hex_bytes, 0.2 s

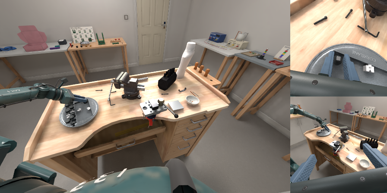R 403 130 193, -82 27 50, 45 -24 86, 110. L -397 464 499, 53 70 47, 67 -1 -74, 22. Base. Head 14 41. Camera 777, 0 66 75, 100 0 0

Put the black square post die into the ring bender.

8008008008008008000008027FF804800800800FF6800800800800800
